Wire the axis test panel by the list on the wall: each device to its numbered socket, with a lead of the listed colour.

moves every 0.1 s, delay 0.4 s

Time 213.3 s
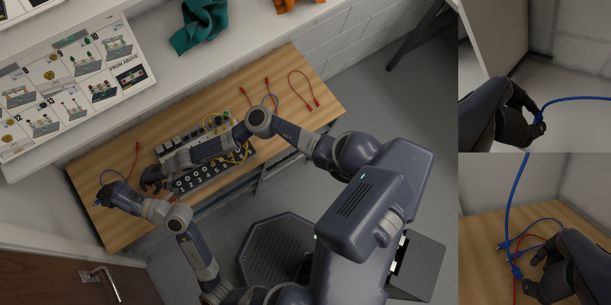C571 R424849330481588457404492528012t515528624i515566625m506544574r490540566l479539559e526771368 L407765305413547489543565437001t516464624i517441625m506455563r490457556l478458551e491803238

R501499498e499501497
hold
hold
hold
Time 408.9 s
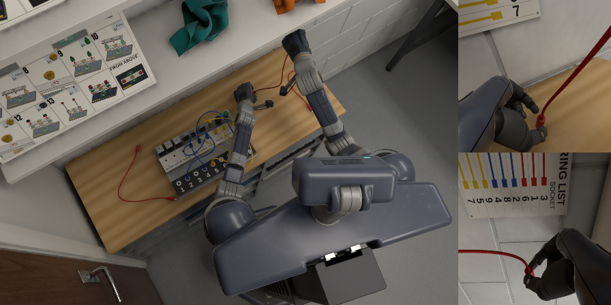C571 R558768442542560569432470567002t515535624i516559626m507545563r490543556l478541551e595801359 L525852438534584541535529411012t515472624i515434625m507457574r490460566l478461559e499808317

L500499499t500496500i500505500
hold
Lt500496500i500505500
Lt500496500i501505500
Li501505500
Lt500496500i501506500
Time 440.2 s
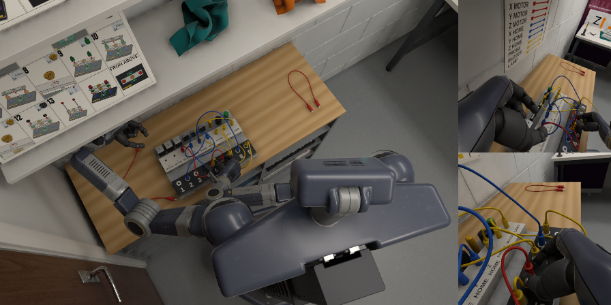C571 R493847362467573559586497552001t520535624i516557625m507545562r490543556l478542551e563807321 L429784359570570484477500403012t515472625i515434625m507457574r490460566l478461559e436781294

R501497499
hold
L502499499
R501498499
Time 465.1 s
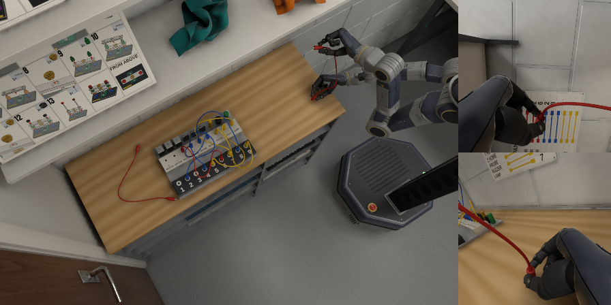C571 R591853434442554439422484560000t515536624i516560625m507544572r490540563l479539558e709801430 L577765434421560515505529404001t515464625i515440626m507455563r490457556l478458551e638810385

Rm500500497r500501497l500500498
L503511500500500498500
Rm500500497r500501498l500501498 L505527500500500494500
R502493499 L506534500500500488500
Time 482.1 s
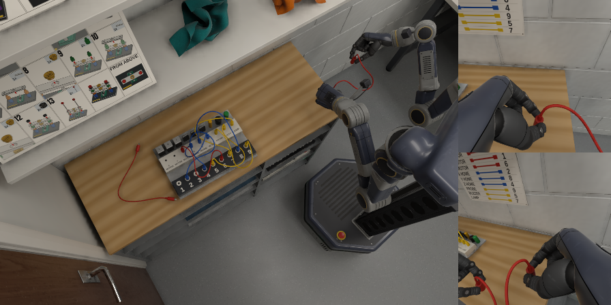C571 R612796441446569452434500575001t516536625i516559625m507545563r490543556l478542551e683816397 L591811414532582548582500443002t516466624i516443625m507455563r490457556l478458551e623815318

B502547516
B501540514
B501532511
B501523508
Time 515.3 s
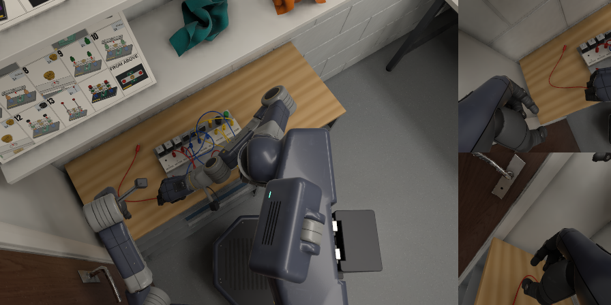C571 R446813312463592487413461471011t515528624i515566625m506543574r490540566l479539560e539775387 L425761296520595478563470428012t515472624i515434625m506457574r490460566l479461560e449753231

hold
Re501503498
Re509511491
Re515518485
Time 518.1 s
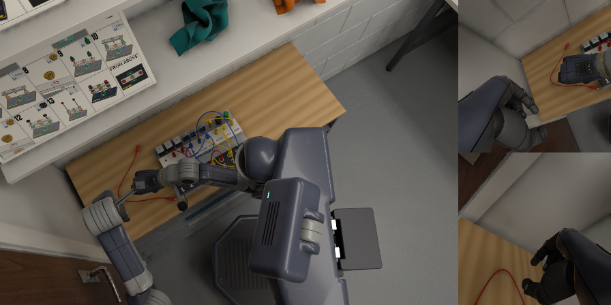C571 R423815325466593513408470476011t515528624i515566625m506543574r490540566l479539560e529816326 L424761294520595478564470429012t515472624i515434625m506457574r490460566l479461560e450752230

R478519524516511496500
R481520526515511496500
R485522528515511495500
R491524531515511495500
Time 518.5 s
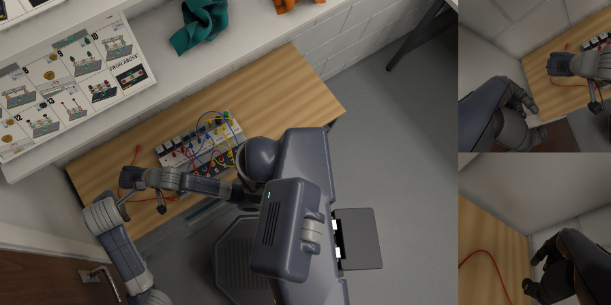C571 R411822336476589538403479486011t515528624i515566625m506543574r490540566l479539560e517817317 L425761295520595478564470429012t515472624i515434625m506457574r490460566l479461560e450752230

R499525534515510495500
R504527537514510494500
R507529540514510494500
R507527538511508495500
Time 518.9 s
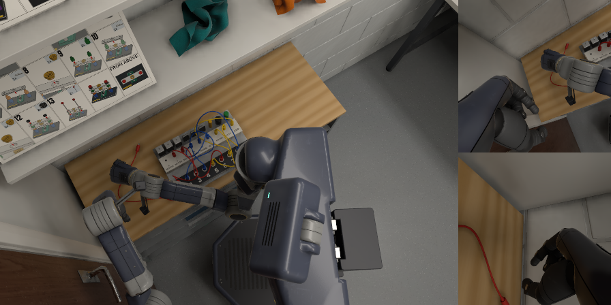C571 R403831348491580559401489499011t515528624i515566625m506543574r490540566l479539560e507815310 L425761294520595478564470429012t515472624i515434625m506457574r490460566l479461560e450752230

R507523533507505497500
R505515522504502499500
R503506509
hold
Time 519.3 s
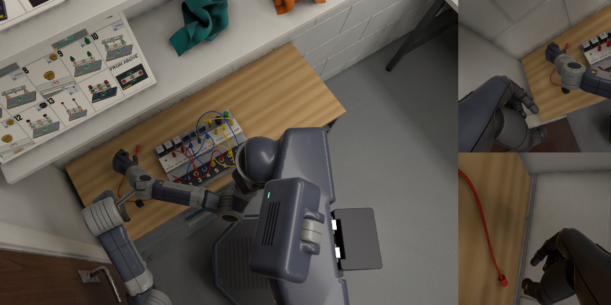C571 R404843365509566574401498514011t515528624i515566625m506543574r490540566l479539560e501814309 L425761294520595478564470429012t515472624i515434625m506457574r490460566l479461560e450752230

hold
hold
hold
hold
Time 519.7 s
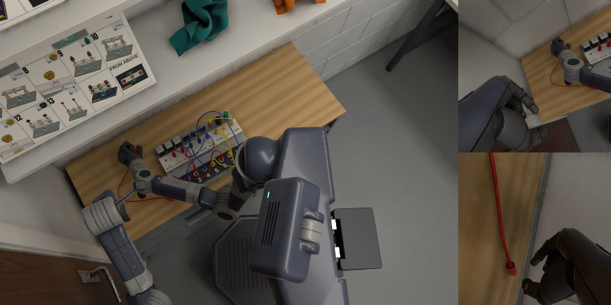C571 R405850375514561578402500518011t515528624i515566625m506543574r490540566l479539560e499813311 L425761295520595478564470429012t515472624i515434625m506457574r490460566l479461560e450752230

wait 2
R502507501501501500500
R502515503
R501516503501500499500
R501514502501500499500
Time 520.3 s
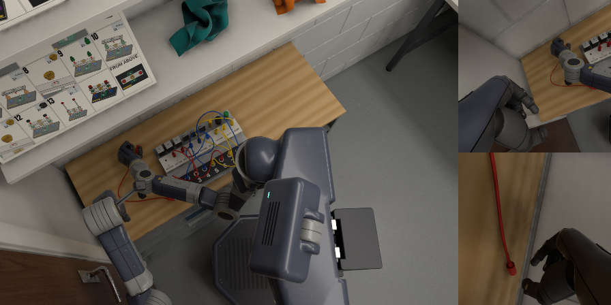C571 R406850375514561578402500518011t515528624i515566625m506543574r490540566l479539560e500813311 L425761295520595478564470429012t515472624i515434625m506457574r490460566l479461560e450752230

R502511501
R502508500
R501504499
hold
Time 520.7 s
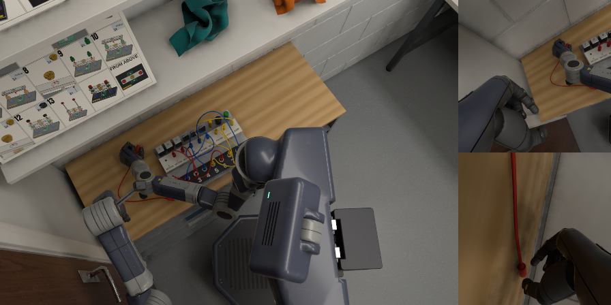C571 R406855376515559579402500519011t515528624i515566625m506543574r490540566l479539560e499813311 L425761295520595478564470429012t515472624i515434625m506457574r490460566l479461560e450752230

Rt501503499i501496499
Rt501510498i501490498m500500497r500500498l500500498
Rt502516496i503484495r500500497
R501500497m500500497l501500497
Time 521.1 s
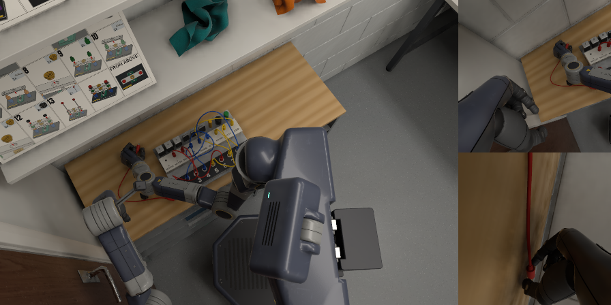C571 R406858376516559579402500519011t515528624i515566625m506543574r490540566l479539560e498813312 L425761294520595478564470429012t515472624i515434625m506457574r490460566l479461560e450752230

R501500495t500507499i501492498m500500497r500500497e498499496
R501500495t500497501i500501501m500500497r500500497l501501497e498499496
Rt500494502i499505502m500500497l500500498
Rt500495501m500500499r499501499l499501499
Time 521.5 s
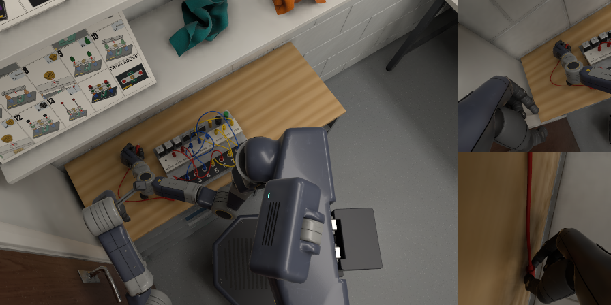C571 R406858376516559579402500519001t515535622i516560624m506543571r490540564l479539558e498813312 L425761294520595478564470429012t515472624i515434625m506457574r490460566l479461560e450752230

Rt500499501i500502501m500500501r499501501l500500501
Rt500498500i499503500m500500503r500500503l500500502
Rt500503500i500498500m500500503l500499503
Rt501508498i501493498l500500501
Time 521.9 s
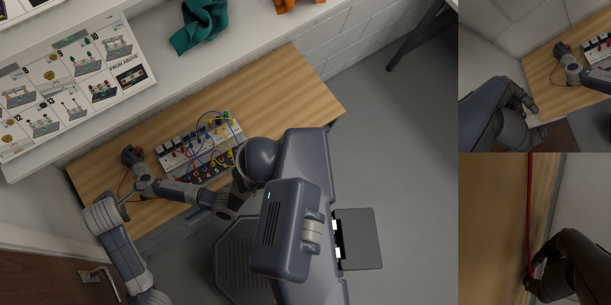C571 R406858375516559579402500519006t515532624i516561625m506543568r491540561l479540555e498813311 L425761294520595478564470429012t515472624i515434625m506457574r490460566l479461560e450752230

Rt502514496i502487496m500500498r500501498l500500498
Rt502516495i503484495m500500497r500500497
Rm500500497l501501498
Rm500500497r500500497l501501498
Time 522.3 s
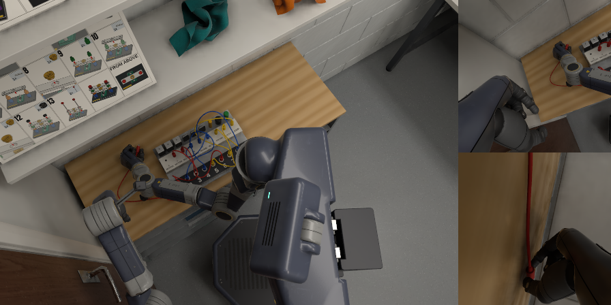C571 R406858375516559579402500519006t515531624i515562625m507543571r490540563l479539557e498813311 L425761294520595478564470429012t515472624i515434625m506457574r490460566l479461560e450752230

Rt501514495i502485494m500500497l501501498
Rm500500497r500501497l500500498
Rm500500497l500500498
Rt502515495i503484494m500501498r499501498
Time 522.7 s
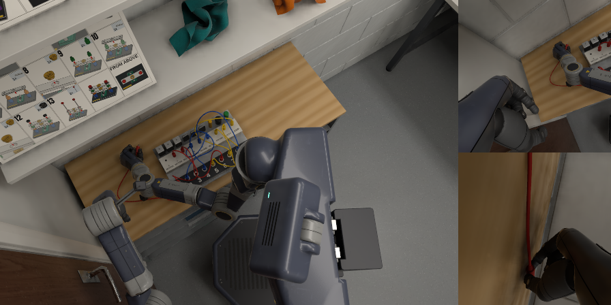C571 R406858375515559579402500519001t515536623i516559625m507543568r491540561l479540555e498813311 L425761294520595478564470429012t515472624i515434625m506457574r490460566l479461560e450752230

R502499500t502517494i503482493m500501498l500501499
R501498500m500501499r499501499l500501499
R501497500t502514495i503485495r500501499
R501496500t501508497i501491497
Rt501506498i501493498r500501499
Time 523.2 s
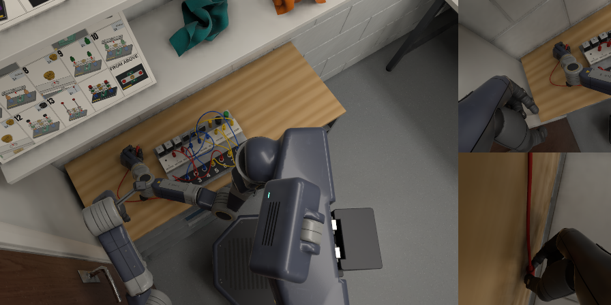C571 R406858375515559579402500519001t515536623i516559625m507544564r490542557l479541552e498813311 L425761294520595478564470429012t515472624i515434625m506457574r490460566l479461560e450752230

hold
R501498499t501507498
hold
hold
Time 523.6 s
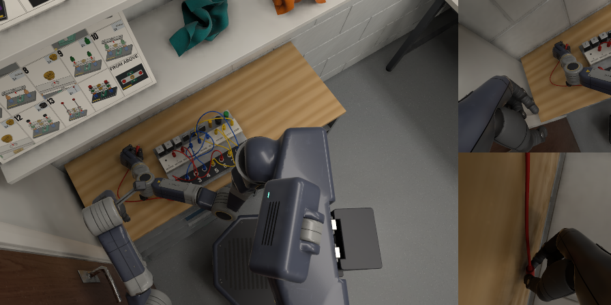C571 R406858375516559579402501519002t515535624i516559625m507545563r490542556l478542551e498813311 L425761295520595478564470429012t515472624i515434625m506457574r490460566l479461560e450752230

R501498499t501509498i502491498
R501497499t501510497i502491497
R501496500i502490497
R501496500t501511497i501489496
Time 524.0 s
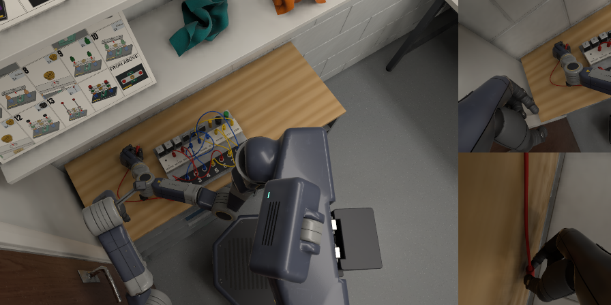C571 R406857375516559579402500519002t515535624i516559625m507545563r490543556l478542551e498813310 L425761295520595478564470429012t515472624i515434625m506457574r490460566l479461560e450752230

hold
hold
hold
R500489493501499501500 L501482499501498499500e498483497
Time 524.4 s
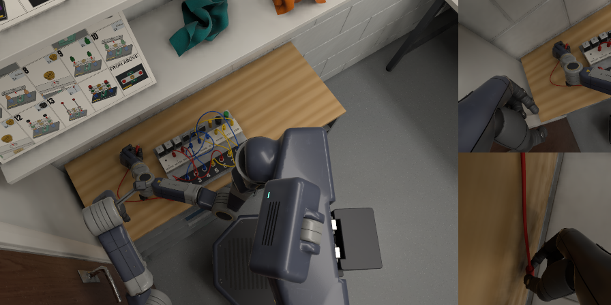C571 R406856375516559579402500519002t515535624i517559625m507545563r490543556l478542551e498813310 L425761295520595478564470429012t515472624i515434625m506457574r490460566l479461560e450752230

R499477487501497501500 L503467497502496498500e496468494
R499466480500493502500 L510474490504494498500e496478483
R499459476499488503500 L516494486505491497500e497497476
R500454474499484504500 L511518494506489496500e499510472
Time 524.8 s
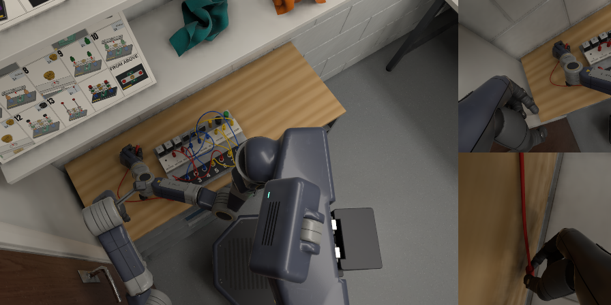C571 R406856375516559579402500519002t515535624i516559625m507545563r490543556l478542551e498813310 L425760295520595478564470429012t515472624i515434625m506457574r490460566l479461560e450752230

R501454474499482505500t501512496i502487496e522505509 L502538505507489495500e500519477
R503457477499482505500t501515495i502485495 L496546514508488495500e503530486
R505459481499482505500t502517494i503483493 L493546518508487495500e505535495
R506459482498482505500t502519493i503481492 L493545517509486496500e507535497
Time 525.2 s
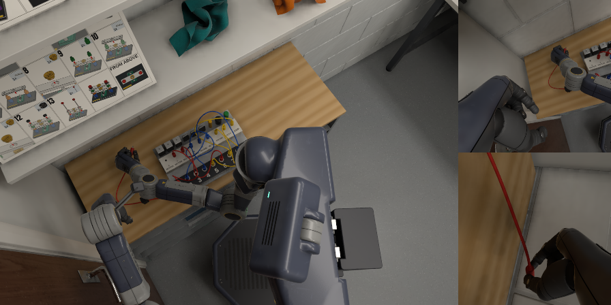C571 R404841366502560580400497505002t515535624i516559625m507545563r490543556l478542551e504814311 L429753292526596486570472435012t515472624i515434625m506457574r490460566l479461560e448744224

R508460482498482505500t503522492i504479491 L494547514509486496500e510539496
R509460483498482505500t503523491i504478491 L495547510510486497500e514544495
R508461483498482504500 L497548507510486498500
R508461483497481504500i503478490 L498549503510486498500
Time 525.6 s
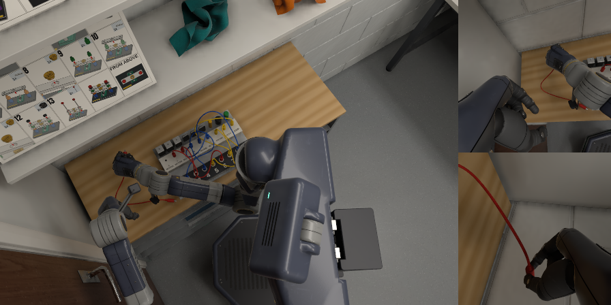C571 R404822356476560576403489478001t515535624i516558625m507545563r490543556l478542551e514816315 L427773298534594503579473446012t515472624i515434625m506457574r490460566l479461560e449755218

R508459483497481504500 L499550500510486498500
R508457484497482504500 L501550498509486499500
R507455484496482503500 L502550498509487499500e530537487
R506453488496483503500 L502550498509488499500e532534488
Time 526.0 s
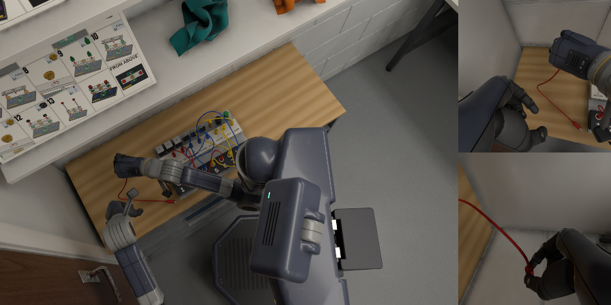C571 R407805348452560564414482453001t515536624i518558625m507545563r490543556l478542551e518817318 L425793304536590524588476460012t515472624i515434625m506457574r490460566l479461560e455773215

R504453493497485503500 L502551497508488500500e534531492
R502460498497488502500 L502550498507489500500e535528495
R501469500498492501500 L502548499507491500500e532524498
R501477501499496500500t503519492i503481492 L502543499505493501500e524517500
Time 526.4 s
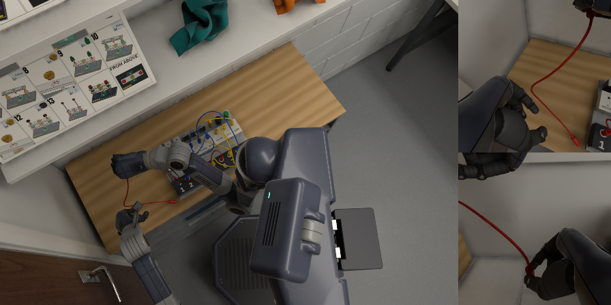C571 R409786340433559545431474432001t515536624i516558625m507545563r490543556l478542551e509816315 L424815304532584543594478475012t515472624i515434625m506457574r490460566l479461560e467791210

R501482500t503512496i502488496m500500499 L501534499
R501490500t502509497i501491497 L501519499501498500500
Rt502510497 L501506499
L501500499
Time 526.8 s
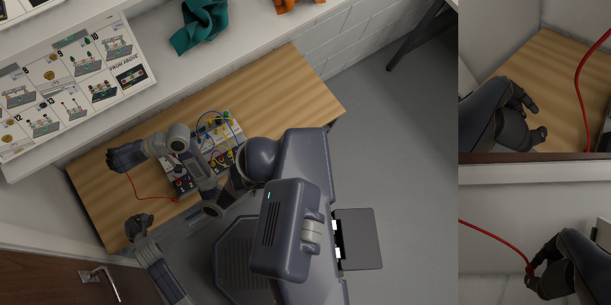C571 R409770339425558533443470423001t515536624i516558625m507545563r490543556l478542551e489810313 L425837304525579556597479487012t515472624i515434625m506457574r490460566l479461560e481803207

hold
hold
R501499499
hold
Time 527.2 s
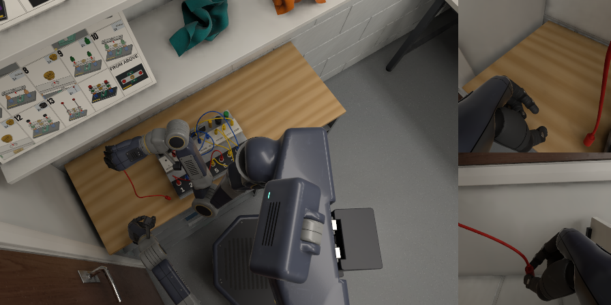C571 R409767339426559532443470423002t515535624i516559625m507545562r490543556l478542551e483807313 L424844304523578558597480489012t515472624i515434625m506457574r490460566l479461560e486806208

L501498499
hold
hold
hold
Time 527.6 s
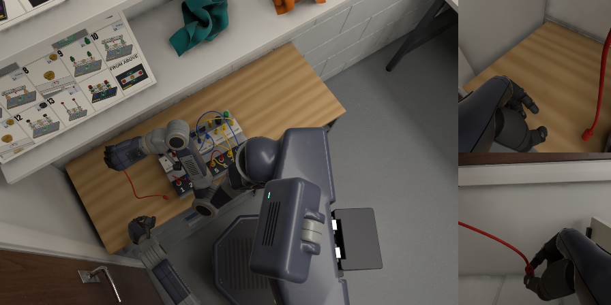C571 R409767339426559532443470423002t515535624i516559625m507545562r490543556l478542551e483807313 L424844304523578558597480489012t515472624i515434625m506457574r490460566l479461560e486806208

hold
L513507512502500499500
L525514525504499498500
L528516531505499498500
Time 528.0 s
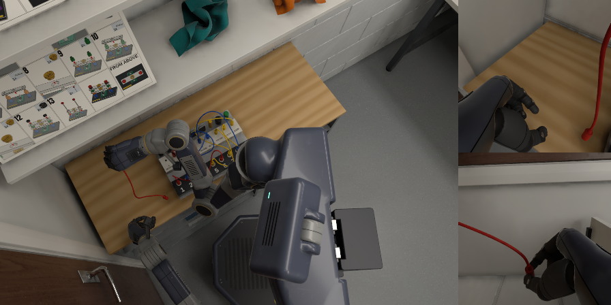C571 R409767339426559532443470423002t515535624i516559625m507545562r490543556l478542551e483807313 L424844304523578558597480489012t515472624i515434625m506457574r490460566l479461560e486806207

R502499500 L523514530505499498500
L515510527504499498500
L508508522502499499500
L504505517
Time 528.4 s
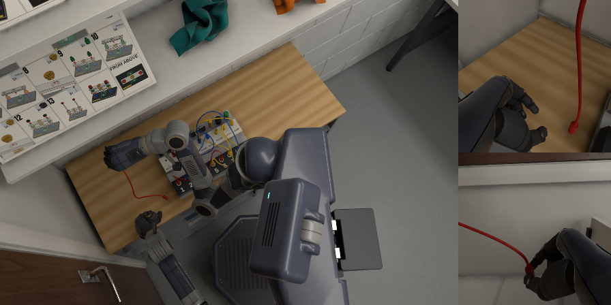C571 R409767339426559532443470423002t515535624i516559625m507545562r490543556l478542551e483807313 L431848311524575561597478489012t515472624i515434625m506457574r490460566l479461560e488808210

L503503512
L502501506
hold
hold
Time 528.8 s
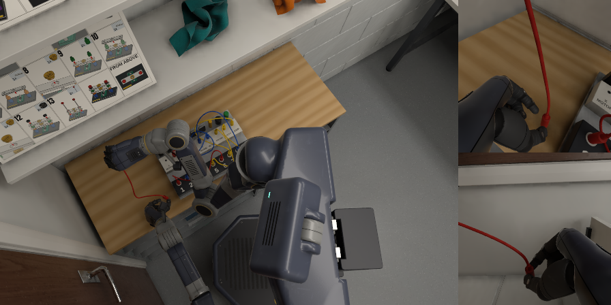C571 R409767339426559532443470423002t515535624i516559625m507545562r490543556l478542551e483807313 L437852322525572565596476489012t515472624i515434625m506457574r490460566l479461560e488808216

hold
Lt500496500i501505500
L501499500
Lt500496500i500505500
Lt500496500i500505500
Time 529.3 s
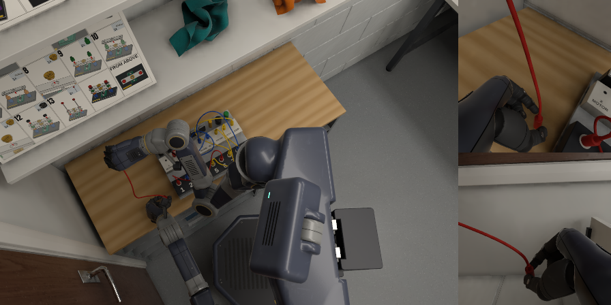C571 R409767339426559532443470423002t515535624i516559625m507545562r490543556l478542551e483807313 L437853325525572565597476489012t515472624i515434625m506457574r490460566l479461560e487808219

Lt500496500i500505500
Lt500496500i501506500
Lt500497499i501505498m500500499
Lt501490497i502510496m500500497r500500498l500499498
